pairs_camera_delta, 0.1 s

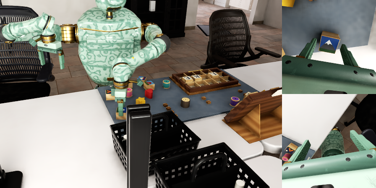R -448 -149 1234, -3 87 48, -93 -21 32, 110. L -91 70 1145, -2 87 49, -3 49 -87, 66. Base. Camera 681, 3 -87 -49

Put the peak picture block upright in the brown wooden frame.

R: position x=+0 y=+0 z=+0 | L: position x=-1 y=+4 z=+3 rotation rx=-0.1 ry=+0.0 rz=+0.0 grip=-40 | base forward=+0 left=+0 turn_left=+0.0
